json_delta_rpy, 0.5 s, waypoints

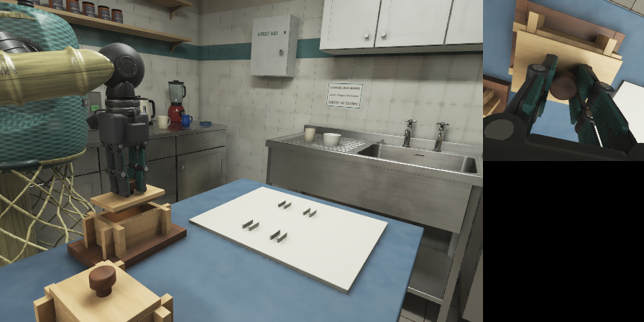R 422 -548 143, 1 -1 -100, 73 68 0, 26. Base. Camera 524 -1144 349, 22 94 -25, 98 -21 4

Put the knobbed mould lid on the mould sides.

{"arm": {"position": {"x": -1.4, "y": 0.4, "z": -8.5}, "rotation": {"roll": 0.1, "pitch": 0.3, "yaw": 0.0}, "grip": 0.00}, "base": {"forward": 0.0, "left": 0.1, "turn_left": 0.0}}
